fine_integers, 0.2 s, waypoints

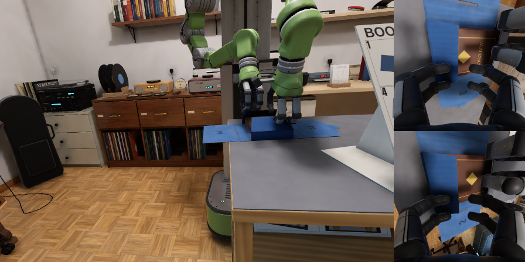R 440 21 54, 46 8 -88, 87 14 47, 30, tips 18 -23 131, 18 23 131, -18 23 131, -18 -24 131. L 497 98 51, -35 -6 -94, -92 -15 35, 31, tips 18 24 130, 18 -23 130, -18 -24 130, -18 23 130. Base. Camera 1113 0 229, -92 -23 -33, -22 97 -7
43956,2123,5418,18021,21196,5277,3021,1838,-2326,13073,1842,2295,13053,-1842,2302,13070,-1842,-2370,13088,49735,9797,5129,21747,-18414,-3383,3095,1842,2360,13045,1842,-2334,13019,-1842,-2366,13049,-1842,2328,13031,0,0,0

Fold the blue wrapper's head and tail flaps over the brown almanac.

44657,2316,4464,18008,21178,5310,3063,1838,-2318,13065,1842,2319,13064,-1842,2327,13080,-1842,-2261,13066,49019,9693,4167,21703,-18369,-3449,3070,1842,2383,13085,1842,-2260,13006,-1842,-2328,13038,-1842,2349,13041,5,7,-1
